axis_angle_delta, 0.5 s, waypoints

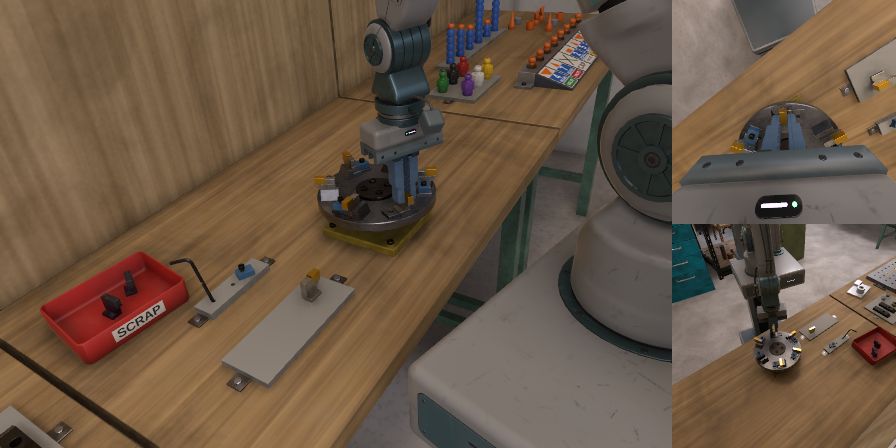R 440 -72 104, -2 0 -100, 25 97 0, 10. Base. Camera -51 444 525, 66 -51 -55, -66 -75 -10

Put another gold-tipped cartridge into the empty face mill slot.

position: 0.0 0.0 -0.1; gripper: 2.2
base: 0.0 0.0 0.0
